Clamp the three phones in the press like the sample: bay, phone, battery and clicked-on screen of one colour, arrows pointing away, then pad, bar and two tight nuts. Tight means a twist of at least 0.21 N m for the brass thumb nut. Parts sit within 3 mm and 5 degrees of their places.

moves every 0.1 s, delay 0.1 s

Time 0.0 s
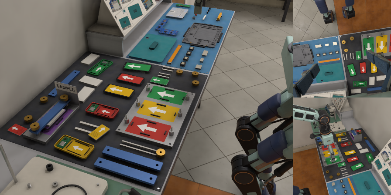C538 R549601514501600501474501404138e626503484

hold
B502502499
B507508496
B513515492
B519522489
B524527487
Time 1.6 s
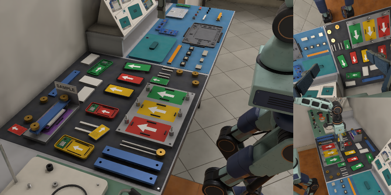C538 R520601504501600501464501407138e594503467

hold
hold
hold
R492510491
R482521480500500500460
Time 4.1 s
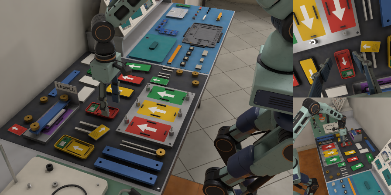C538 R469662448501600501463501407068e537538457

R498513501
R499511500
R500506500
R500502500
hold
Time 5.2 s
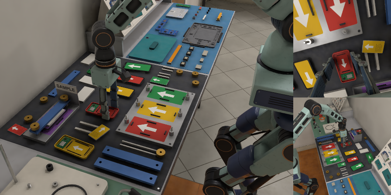C538 R468667449500600501463500407053e535541457

hold
R500500500500500500491
hold
hold
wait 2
R502485499
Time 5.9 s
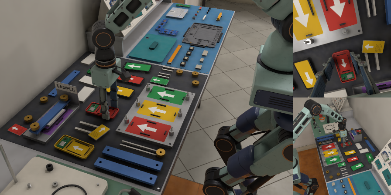C538 R468667449500600501463500407053e535541457

R507471496
R521464487
R536467479
R545473474
R550479472
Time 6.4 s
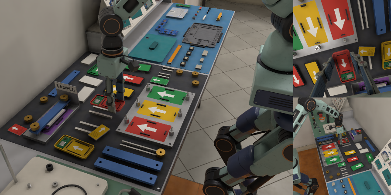C538 R479652442499600501463500407053e548525454

R552487471
R551496472
R546514474
R538530479
R521534488
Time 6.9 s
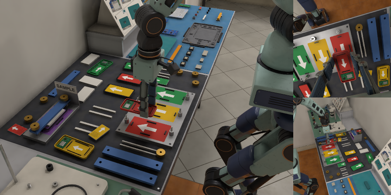C538 R503650429499600501463500407053e560516448

R509530496
R503517499
R501506500
hold
hold
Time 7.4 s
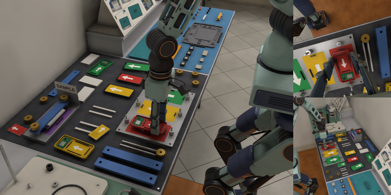C538 R509662425500600500463500407053e555520445

R498503499
R498506498
R499507498501500500500
R500506500
R500505500
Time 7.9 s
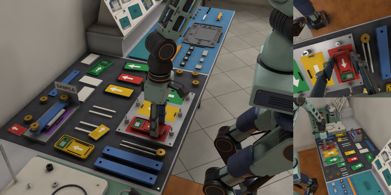C538 R508664425500600501463501407053e554522444

R500504500
R500502500
hold
R500501500
hold
R500501500500500500515
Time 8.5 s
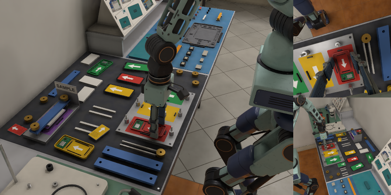C538 R508666425500600501463501407053e553523443

R500501500500500500511
hold
hold
hold
hold
R493491498
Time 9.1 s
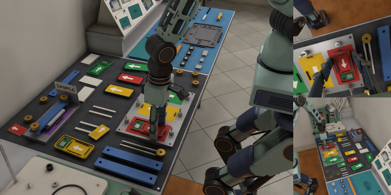C538 R508666425500600501463501407064e553523443

R484482494500501500506
R467485488
R452493482500502500500
R444499480
R443499480500502500500
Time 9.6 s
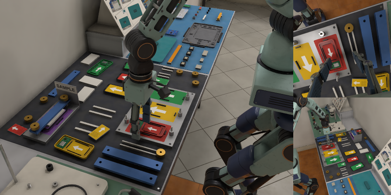C538 R492660419500600501461501408070e550526442

R444499481
R443499480499502501500
R443501480
R445501481500502501500
R456503485
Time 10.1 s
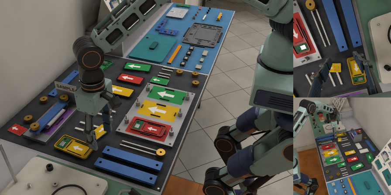C538 R462660408501600501459501409070e535546436

R469504489
R485503495
R495501499
hold
hold
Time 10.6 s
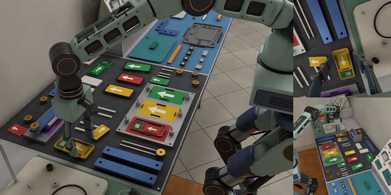C538 R451661404500600501458501409070e528563433

R499507501
R499513502
R499515502
R500511501
R500506500
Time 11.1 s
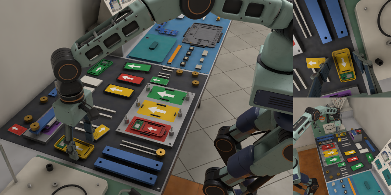C538 R450666405500600501458501409070e527565433

hold
hold
hold
R500500500500501500478
hold
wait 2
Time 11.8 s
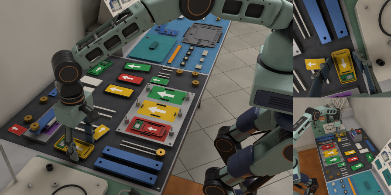C538 R450667405500600501457501410059e527565433

hold
hold
R500500500500500500491
hold
hold
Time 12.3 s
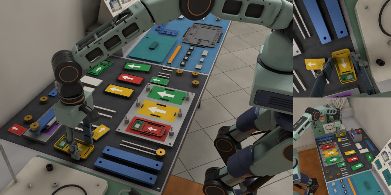C538 R450667405500600501457501410055e527565433

R504487502
R511475506500499500500
R525473516
R538481525500499500500
R546486530
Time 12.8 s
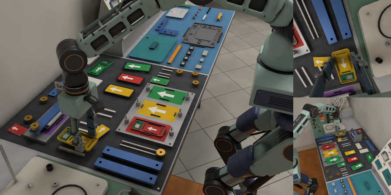C538 R458659410499600501458501409055e534547437

R550488532500498499500
R551490532e527459522
R550491533501499498500
R550492532501499498500
R550493532501498499500
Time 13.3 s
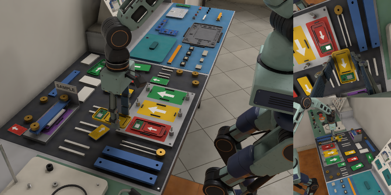C538 R484653427499600501460500408055e550524448

R549494532
R549497532501499499500
R548507531
R543517529501499499500
R530524521
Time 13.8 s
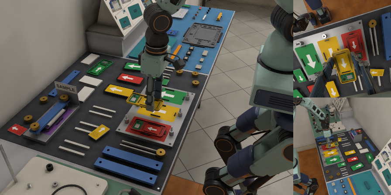C538 R511653444499600501462501407055e564513455

R514525510500499499500
R504517503
hold
hold
hold
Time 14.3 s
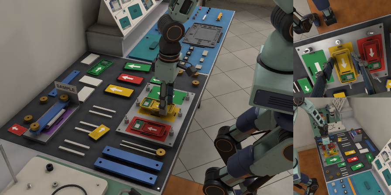C538 R517662448500600501463501407055e560516456

R502505499
R503509498
R502509498
R500506499
R500505500
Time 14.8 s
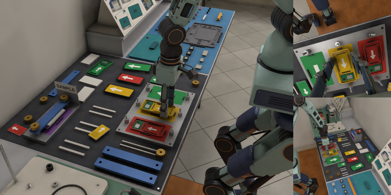C538 R518664447500600501463501407055e558517455

R500504500
hold
hold
hold
R500501500500500500514
R500501500500500500511
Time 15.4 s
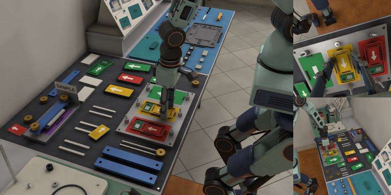C538 R517666447500600501463501407055e557518455

hold
hold
hold
hold
R499485501500503500500
R496470505500507500506
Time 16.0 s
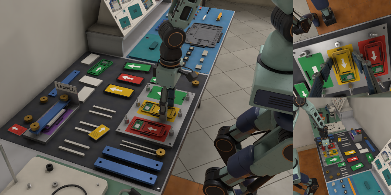C538 R518666447500600501463501407066e558517455

R486467518500515500500
R475473532500522500500
R467484542499525500500
R465495546499525500500
R464503547500525499500
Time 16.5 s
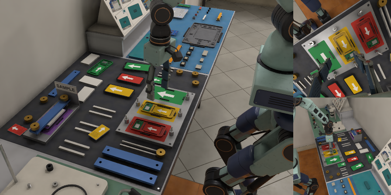C538 R506652462500600500433500425072e561515462

R463506548501526500500
R464507548501526501500
R464506548500526501500
R464506547500525501500
R463507547500525501500
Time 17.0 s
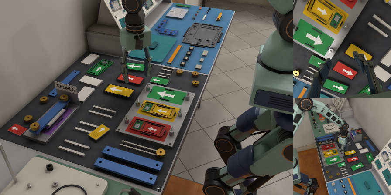C538 R489655485501600500408501461072e550524468

R464507546500525501500
R464506547501526501500
R464507547501525501500
R464507547500525501500
R465507545500524501500
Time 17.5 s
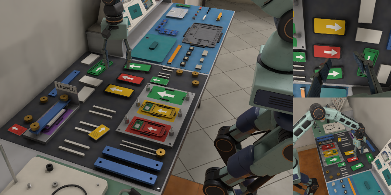C538 R467658513501600500401501513072e533548480

R467506542501523501500
R473507535501520501500
R481508526500514501500
R488506514500508502500
hold
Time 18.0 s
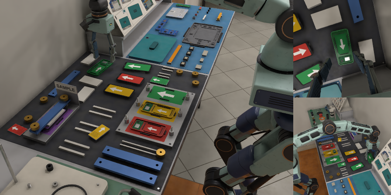C538 R453662532501600500412501547072e527573491

hold
hold
R502508501501500500500
R505515502
R504515502500500499500
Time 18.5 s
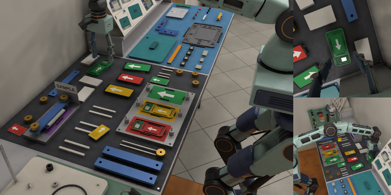C538 R453663532500600501412500548072e527572490

R501512501
R500507500
hold
hold
R500500500
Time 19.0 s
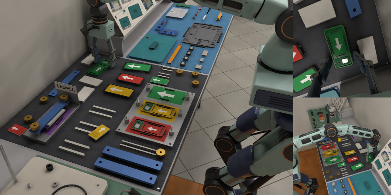C538 R454669533501600501412500548072e527575491

R500500500500500500478
hold
hold
hold
hold
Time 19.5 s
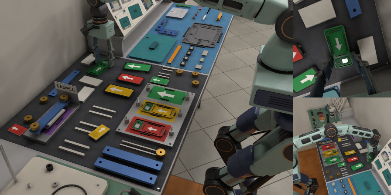C538 R454669533501600501412500548057e527574491

hold
R500500500500500500491
hold
hold
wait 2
R505489495500496500500
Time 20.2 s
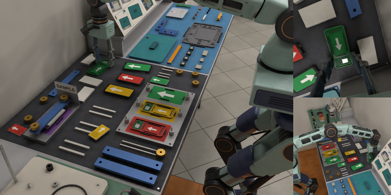C538 R454669533501600501412500548057e527574491

R512478488500490500500
R522474477501482500500
R533481468500475500500
R539483461500470499500
R543483460500469498500
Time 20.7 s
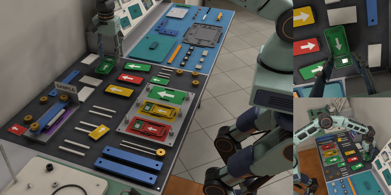C538 R463660524500600501403499524057e532552483

R544484458500468498500
R544484457499467498500
R544484457499467498500
R545484457499467498500
R545487458500467498500
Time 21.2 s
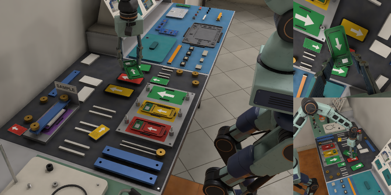C538 R486651501500600502407500464057e549526473

R544492458500467499500
R542507460499467498500
R537525465499468498500
R524534477499473499500
R512532489499480499500e485511509
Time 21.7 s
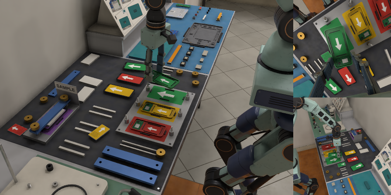C538 R511655478500600502451501413057e562515468

R504520497499488499500e488510509
R501508500e495504505
R500501500e499501501
hold
hold
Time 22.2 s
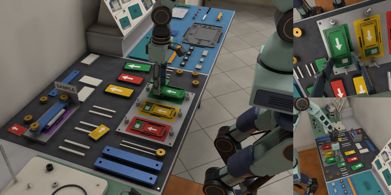C538 R512662476501600501464501407057e558518471

R499502500
R498506499500500501500
R498508499
R499507499
R500505500
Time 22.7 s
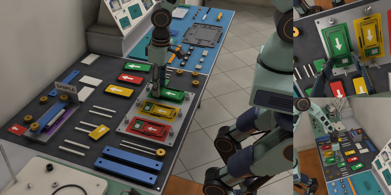C538 R512665476500600501464501407057e556519471

R500504500
R500503500
hold
hold
R500501500500500501515
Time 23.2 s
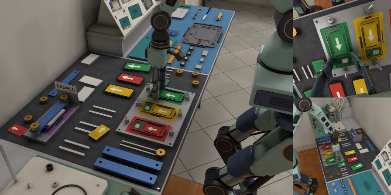C538 R512666476500600501464501407057e555520471

R500501500500500500511
hold
hold
hold
hold
R500491502500494501500
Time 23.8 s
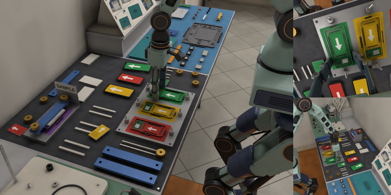C538 R512666476501600501464501407068e555520471

R500483505500487501516
R501485512500475500500
R501493518500463499500
R501498522500457500500
R501499521500457500500
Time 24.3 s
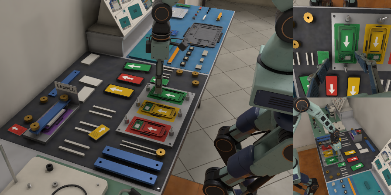C538 R512661482500600501508501400084e561518479

R501499521500457500500
R501500521500457500500
R501500521500458500500
R502501520500458500500
R501503516500466501500
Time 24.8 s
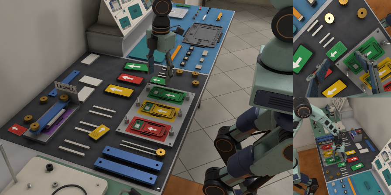C538 R513660492501600500573500431084e564520490

R500504510501475501500
R500503504501487500500
hold
R500500500500500500500
hold
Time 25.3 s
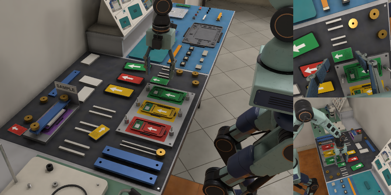C538 R513662497500600501593500464084e566522496

R500501500
R501508500
R502516500
R502517500
R500512500
R500506500
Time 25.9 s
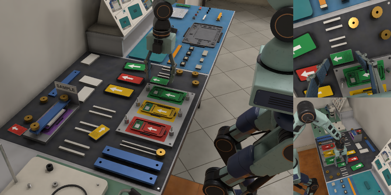C538 R513667497500600501593500464084e563524497

hold
hold
R500500500500500500480
hold
hold
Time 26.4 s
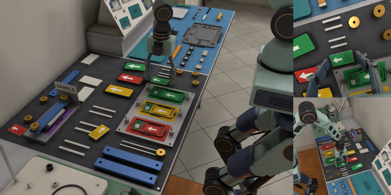C538 R513668497500600501593500464076e561525497

hold
hold
R500500500500500500494
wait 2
R501490496
R504480489
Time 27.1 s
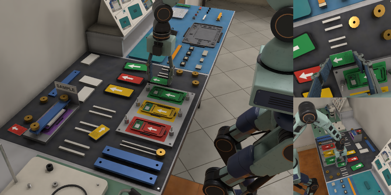C538 R514668497500600501593500464069e561525497

R510479475
R515486461
R517492454500500499500
R517495455
R513503468
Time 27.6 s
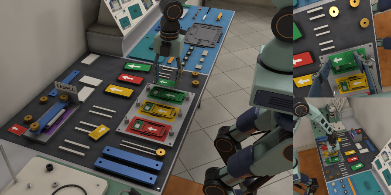C538 R520660479500600501593500464069e567517486

R508511480
R504510491
hold
hold
hold
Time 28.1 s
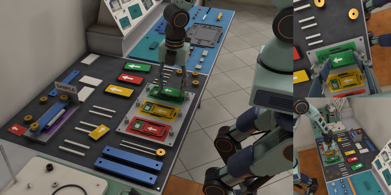C538 R523663472500600501593500464069e565516481

R498502500
R498505500
R499506500
R500505500
R500503500
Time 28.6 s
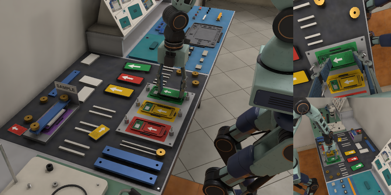C538 R523665472500600501593500464069e562518481

hold
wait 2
R499501500500500501514
R499501500500500501505
R500501500500500500500
hold
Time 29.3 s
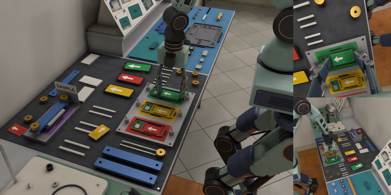C538 R522665472500600501593500464074e562518481

hold
hold
R497489497500504500500
R491478493500510500504
R477478482500521500500
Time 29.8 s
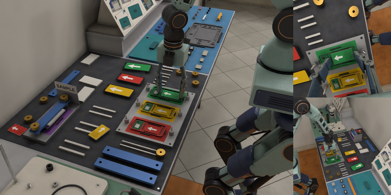C538 R521662471500600501591500460074e563517481

R463486471500531500500
R457492465500535500500
R457495465500536500500
R456497466500536500500
R456498466500536500500
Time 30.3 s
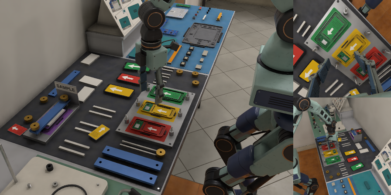C538 R499656453501600501547501412078e555520467

R456497464500537501500e476518476
R456497464500537501500
R456499466500536501500
R456501466500536501500
R456506465500537501500
